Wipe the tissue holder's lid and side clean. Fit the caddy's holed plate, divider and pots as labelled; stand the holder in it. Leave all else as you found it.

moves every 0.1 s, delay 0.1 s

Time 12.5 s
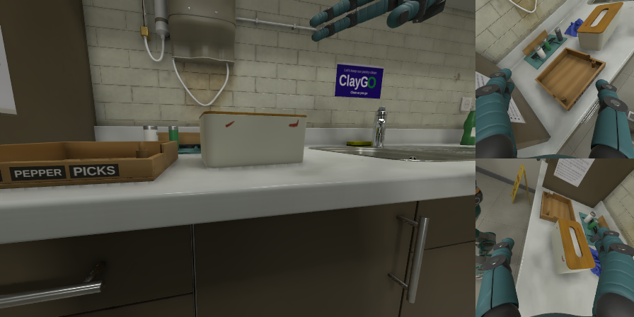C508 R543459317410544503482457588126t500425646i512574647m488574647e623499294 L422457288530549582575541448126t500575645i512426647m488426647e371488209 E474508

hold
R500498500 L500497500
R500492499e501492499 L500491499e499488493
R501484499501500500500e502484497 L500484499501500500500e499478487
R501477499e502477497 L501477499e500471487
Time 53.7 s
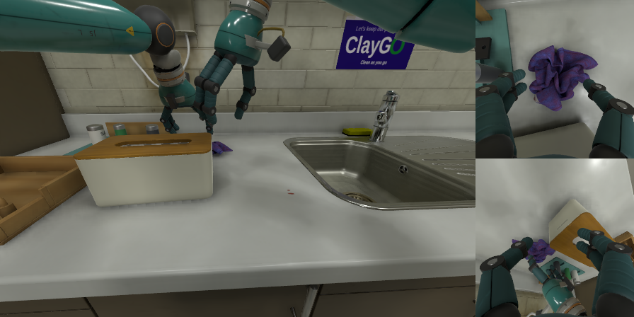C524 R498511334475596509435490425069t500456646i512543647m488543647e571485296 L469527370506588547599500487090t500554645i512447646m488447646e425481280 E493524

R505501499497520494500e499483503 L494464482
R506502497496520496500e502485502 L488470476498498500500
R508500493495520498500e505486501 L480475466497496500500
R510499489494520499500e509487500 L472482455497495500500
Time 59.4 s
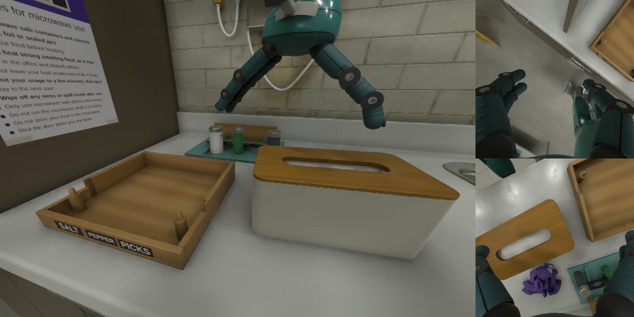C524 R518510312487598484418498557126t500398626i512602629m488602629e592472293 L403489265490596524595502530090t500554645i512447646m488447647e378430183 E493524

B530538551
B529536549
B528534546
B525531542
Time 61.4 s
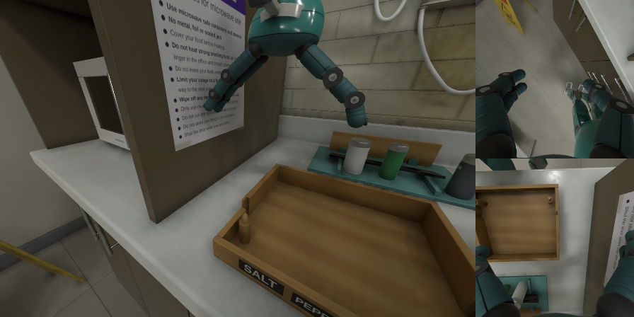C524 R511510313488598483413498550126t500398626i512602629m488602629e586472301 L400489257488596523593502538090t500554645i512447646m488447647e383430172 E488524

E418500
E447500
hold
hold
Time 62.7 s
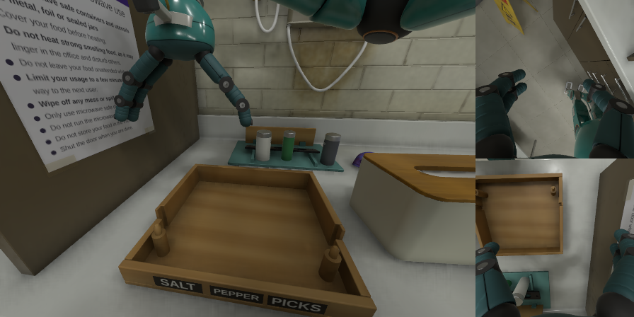C524 R484511317495598480401498514126t500409635i512590636m488590636e557473327 L397489216480596517572502570090t500554645i512447646m488447647e413430131 E466524

R524506537i500497502m500497502
R524505538499500499500t500509505i500491505m500492504
R525505537499501499500t500503502i500498501m500498501
R525505537t500509505i500494503m500493503
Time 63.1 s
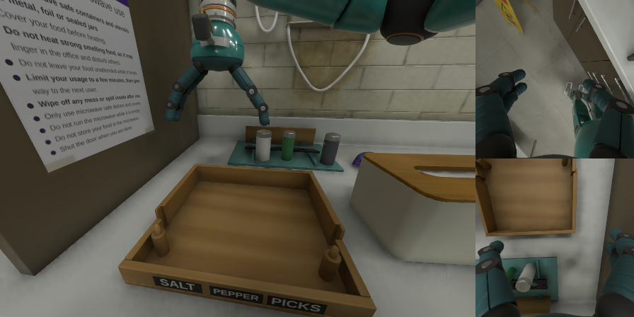C524 R494514333495598479401498515126t500414639i512585639m488584640e567473327 L397489216480596517572502570090t500554645i512447646m488447647e413430131 E466524

R526506538t500496498i500503499m500504498
R525506538
R525505537500501500500
R525505537t500498499
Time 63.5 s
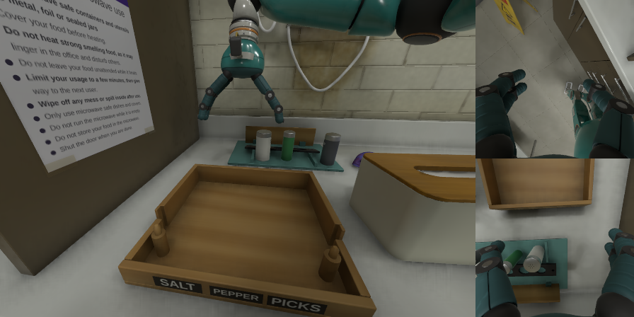C524 R506516349495598479401498516126t500413638i512587639m488586639e572473327 L397489216480596517572502570090t500554645i512447646m488447647e413430131 E466524

R525505537500501499500
R525506537
R524506538
R525505538
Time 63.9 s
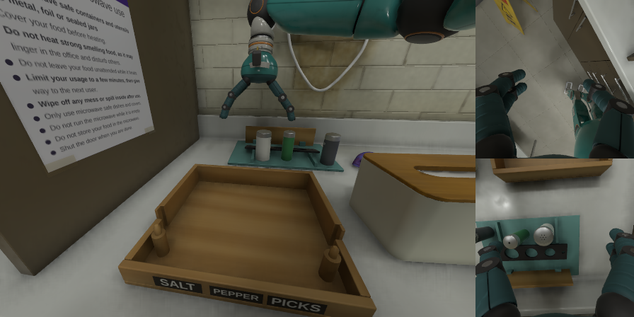C524 R517519365495597478401498517126t500412637i512587639m488587638e573473327 L397489216480596517572502570090t500554645i512447646m488447647e413430131 E466524

R524505537500501499500
R523506535
R520509530
R514516518
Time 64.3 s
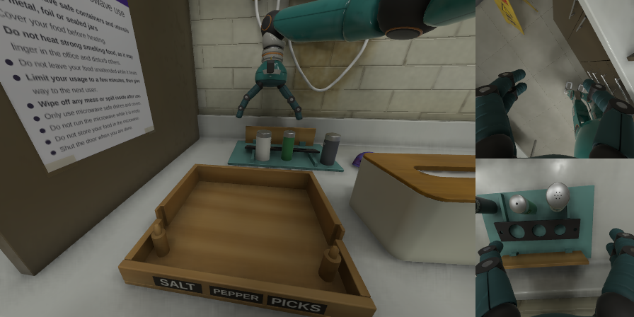C524 R527521380495597478402499518126t500412637i512587639m488587638e566471327 L397489216480596517572502570090t500554645i512447646m488447647e413430131 E466524

R507524507500500500500
R503529499
R500529495
R499524495e511510499
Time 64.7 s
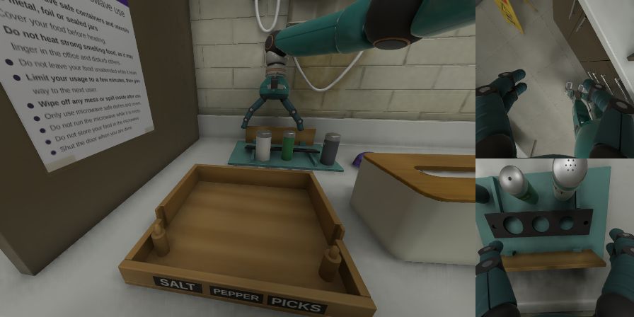C524 R530532383495597477402499518126t500412637i512587639m488587638e562475327 L397490216480596517572502570090t500554645i512447646m488447647e413430131 E466524

R499517496e506506499
R499509498e503504499
R499505499
R500503500
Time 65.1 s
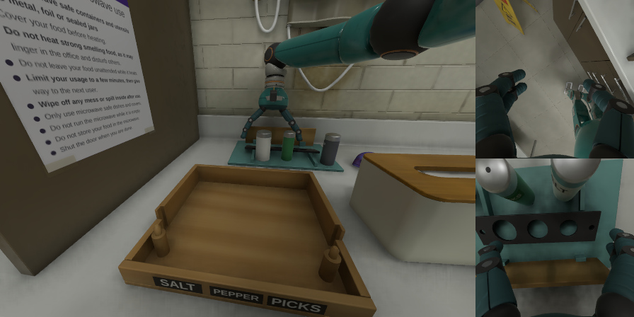C524 R529538381495597478402499518126t500412637i512587639m488587638e564478327 L397489216480596517572502570090t500554645i512447646m488447647e413430131 E466524

hold
hold
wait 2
R499501499
R499502498
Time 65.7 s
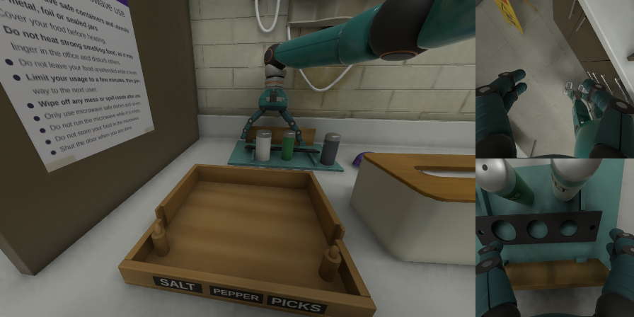C524 R529538381495597478402499518126t500412637i512587639m488587638e564479327 L397489216480596517572502570090t500554645i512447646m488447647e413430131 E466524

R498503497500501501500
R498503496
R498503496500500501500
R497503497
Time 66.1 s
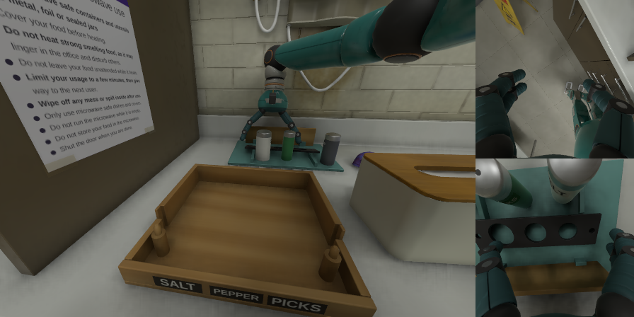C524 R529540380494597478402498519126t500412637i512587639m488587638e566479327 L397489216480596517572502570090t500554645i512447646m488447647e413430131 E466524

R497504497
R498504497500500501500
R499504498
R500504499
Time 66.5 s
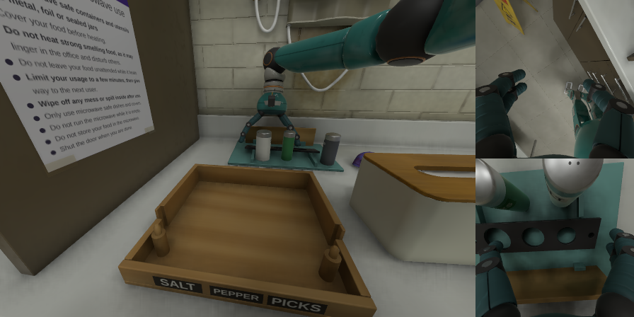C524 R528541379493597478402497519126t500412637i512587639m488587638e568481327 L397489216480596517572502570090t500554645i512447646m488447647e413430131 E466524

R499505499
R499506498
R500506498
R500505499
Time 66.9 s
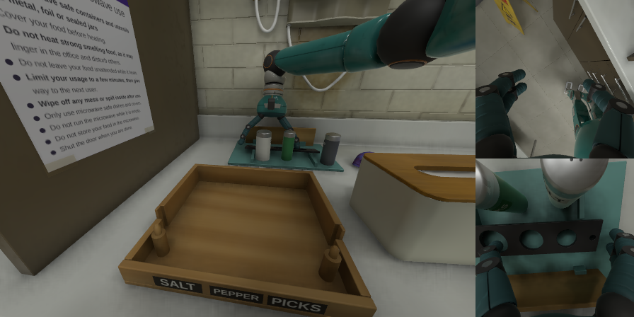C524 R527543378493597478402497519126t500412637i512587639m488587638e568482326 L397489216480596517572502570090t500554645i512447646m488447647e413430131 E466524

R500504500
R500503499
R500502499
hold
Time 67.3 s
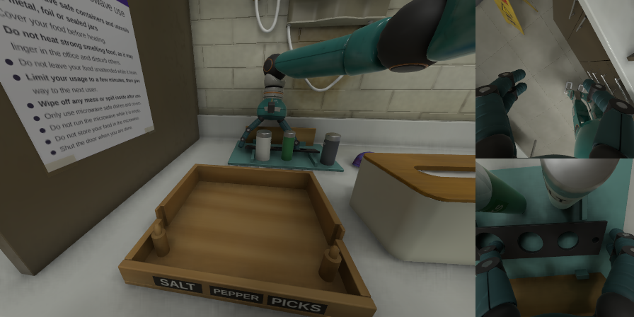C524 R527545378493597478402497519126t500412637i512587639m488587638e569483326 L397489216480596517572502570090t500554645i512447646m488447647e413430131 E466524

hold
Rt500506504i500494504m500496503
hold
Rt500506504i500494504m500495503
Rt500506503i500494503m500495503
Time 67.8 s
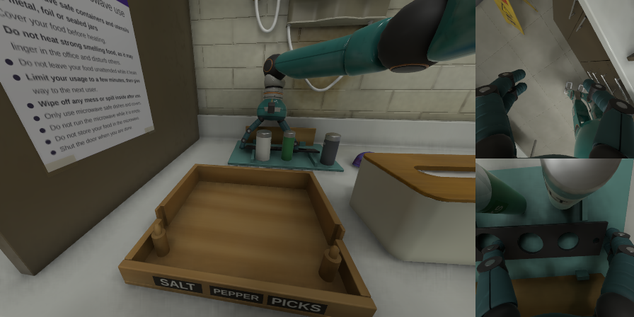C524 R528545378493597478402497519126t500415640i512583642m488584640e569483326 L397489216480596517572502570090t500554645i512447646m488447647e413430131 E466524

Rt500506503i500494503m500495503
Rt500501500i500499500
Rm500496503
Rm500495503
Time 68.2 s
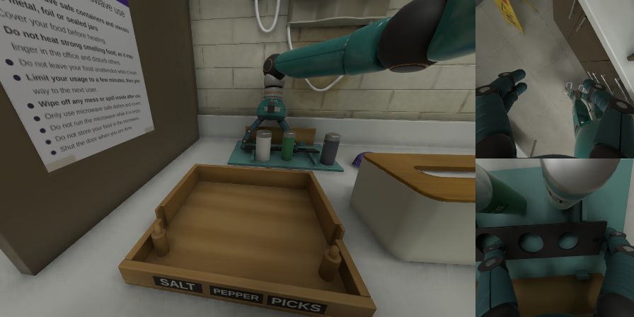C524 R527545378493597478402497519126t500416640i512580643m488581642e568483326 L397489216480596517572502570090t500554645i512447646m488447647e413430131 E466524

R500501500i500501499m500494503
Rm500493503
Ri500502499m500493503
Rm500498501
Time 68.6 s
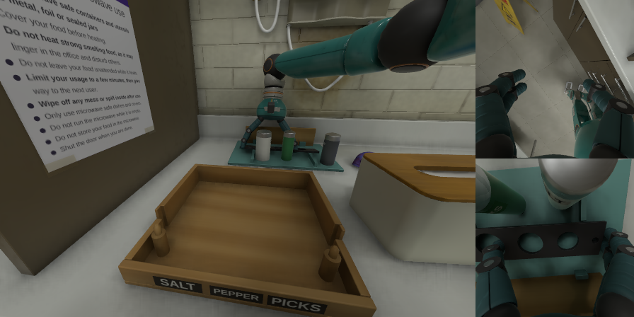C524 R527545378492597478402496519126t500416640i512581642m488580644e569483326 L397489216480596517572502570090t500554645i512447646m488447647e413430131 E466524

Rt500505503i500499501m500495502
Rt500508504i500496502m500493503
hold
Ri500496502m500492504
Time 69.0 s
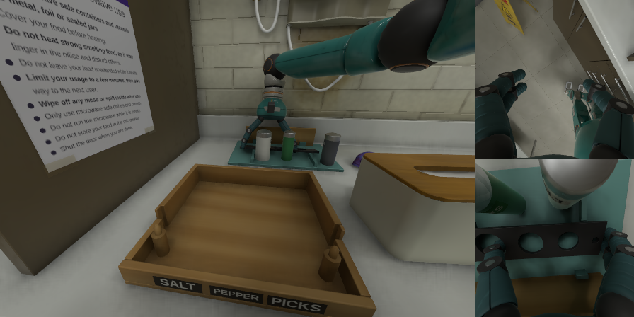C524 R527545378492597478402497519126t500417641i512580643m488580643e569483326 L397489216480596517572502570090t500554645i512447646m488447647e413430131 E466524

hold
Rm500491503
Rt500507503m500491503
R500501500
R501499501
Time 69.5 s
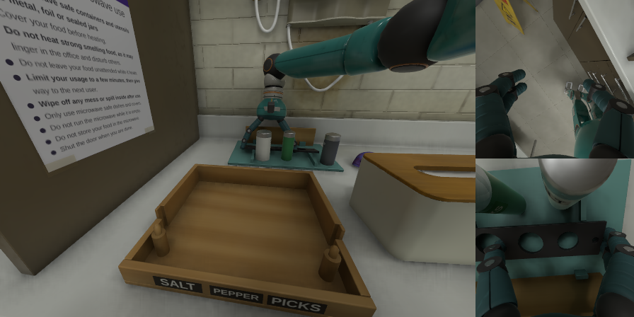C524 R527545378492597478402497519126t500417641i512579643m488579644e569483326 L397489216480596517572502570090t500554645i512447646m488447647e413430131 E466524

R501493501501500500500
R500484501503500499500
R500474500507500499500
R500465498511500498500
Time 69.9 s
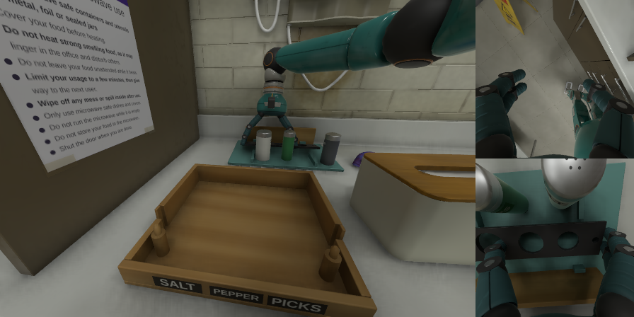C524 R527540378493598481402497519126t500418641i512580643m488579644e570481326 L397489216480596517572502570090t500554645i512447646m488447647e413430131 E466524

R499462494513498498500
R496463487512493498500e525479496
R494472477509485498500
R491482466505475499500t500506503i500496502m500491504
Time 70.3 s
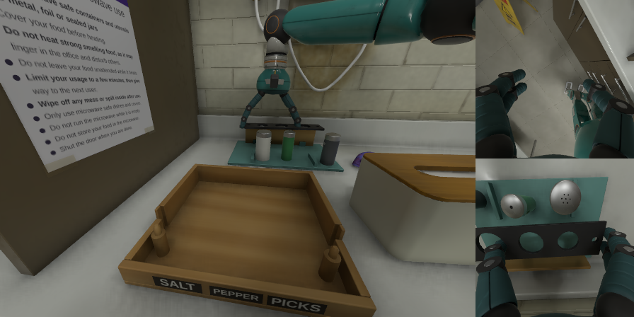C524 R526524375497600499401497511126t500418641i512580643m488579644e581474325 L397489216480596517572502570090t500554645i512447646m488447647e413430131 E466524

R490492459501468500500
R491496455499465500500
R492499454499463500500
R492500455499463500500
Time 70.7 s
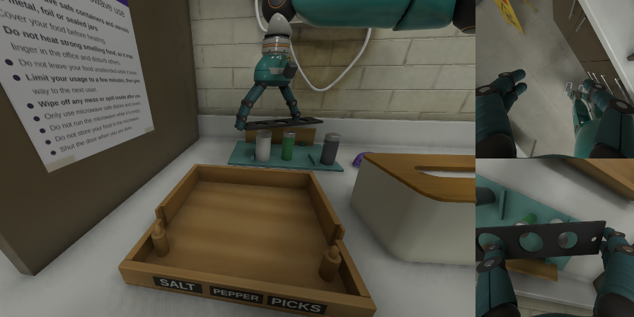C524 R522521357497600501407498464126t500417641i512579644m488578644e589471323 L397489216480596517572502570090t500554645i512447646m488447647e413430131 E466524

R493500456499464500500
R495500457499464499500
R496500458499464499500e504497498
R497500459499464500500e503497499
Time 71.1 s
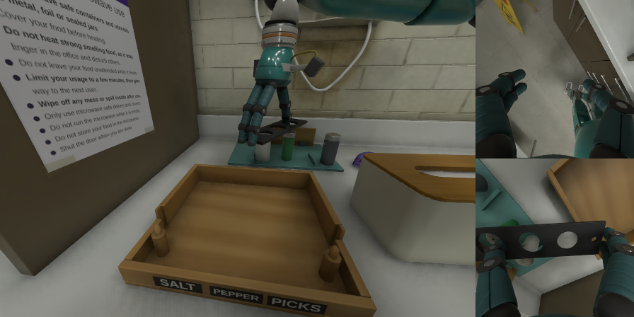C524 R520521338498600500439498420126t500417641i512579644m488578644e593471322 L397489216480596517572502570090t500554645i512447646m488447647e413430131 E466524

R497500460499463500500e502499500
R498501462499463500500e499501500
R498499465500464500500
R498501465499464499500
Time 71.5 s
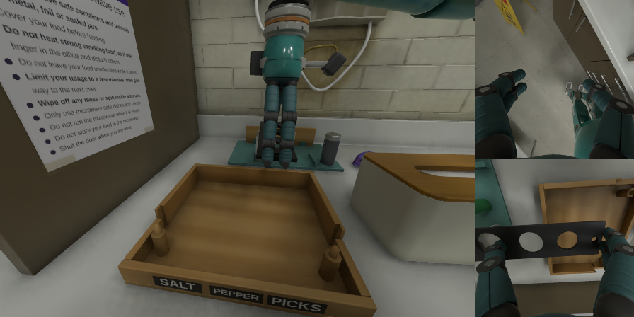C524 R519521321498600498490498401126t500417641i512579644m488578644e594470321 L397489216480596517572502570090t500554645i512447646m488447647e413430131 E466524

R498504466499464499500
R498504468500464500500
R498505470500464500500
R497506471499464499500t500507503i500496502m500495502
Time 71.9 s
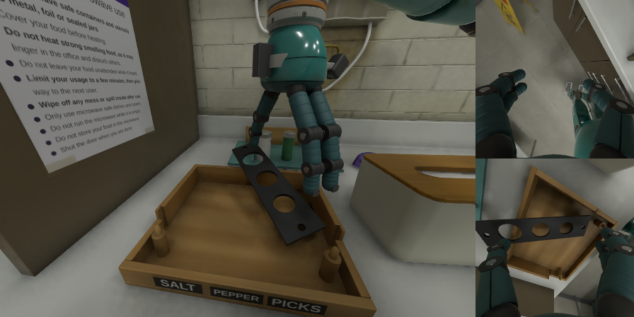C524 R518523307499600498543498410126t500422643i512577645m488572647e591472322 L397490216480596517572502570090t500554645i512447646m488447647e413431131 E466524

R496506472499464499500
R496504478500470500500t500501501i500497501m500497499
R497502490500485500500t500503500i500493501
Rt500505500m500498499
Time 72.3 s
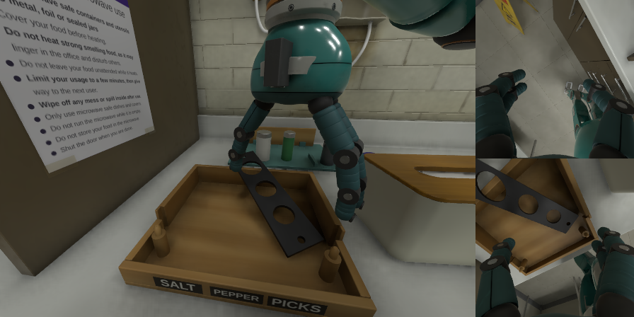C524 R516525296501600498579498439126t500427645i512573646m488568648e585475324 L397490216480596517572502570090t500554645i512447646m488447647e413431131 E466524

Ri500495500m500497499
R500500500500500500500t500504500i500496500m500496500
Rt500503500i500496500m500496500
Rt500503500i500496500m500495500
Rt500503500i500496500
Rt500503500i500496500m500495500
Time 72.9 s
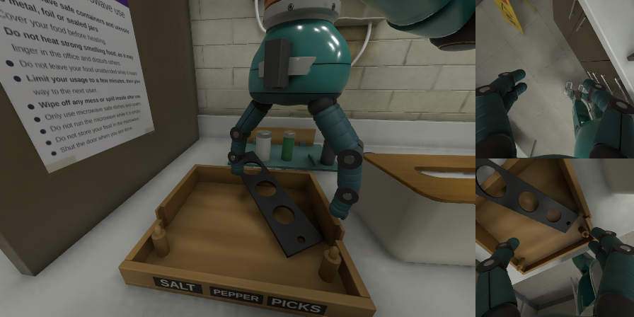C524 R516525296501600498580497440110t500435646i512563647m488561647e584476324 L397490216480596517572502570090t500554645i512447646m488447647e413431131 E466524

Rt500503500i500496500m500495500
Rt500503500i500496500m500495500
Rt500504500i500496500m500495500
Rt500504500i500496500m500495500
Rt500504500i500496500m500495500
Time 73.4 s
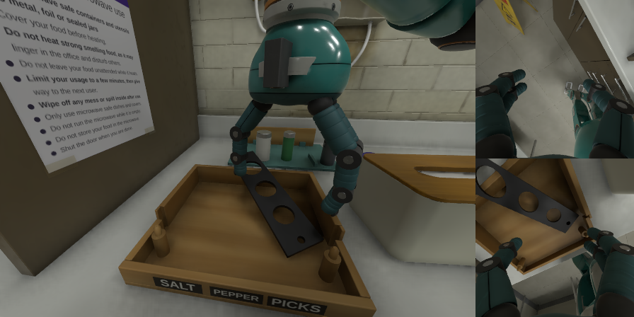C524 R516525296501600498580497440099t500439646i512557647m488555647e584476324 L397490216480596517572502570090t500554645i512447646m488447647e413431131 E466524

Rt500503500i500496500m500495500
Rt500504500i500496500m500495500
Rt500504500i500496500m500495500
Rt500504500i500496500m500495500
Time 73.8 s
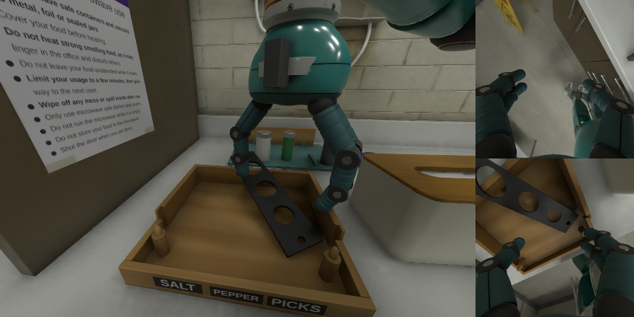C524 R516525296501600498580497440090t500444646i512553647m488549647e584476324 L397490216480596517572502570090t500554645i512447646m488447647e413431131 E466524

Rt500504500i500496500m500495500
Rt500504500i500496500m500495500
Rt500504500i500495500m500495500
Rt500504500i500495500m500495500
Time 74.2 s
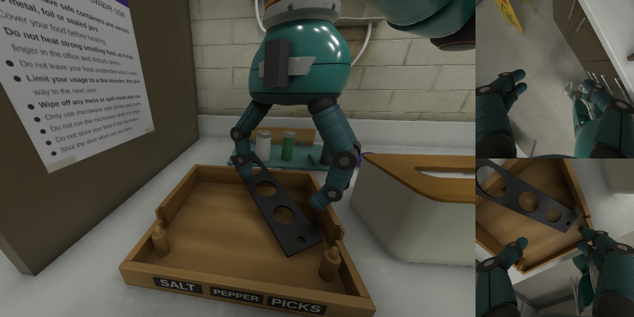C524 R516525296501600498580497440080t500449646i512548647m488543647e584476324 L397490216480596517572502570090t500554645i512447646m488447647e413431131 E466524

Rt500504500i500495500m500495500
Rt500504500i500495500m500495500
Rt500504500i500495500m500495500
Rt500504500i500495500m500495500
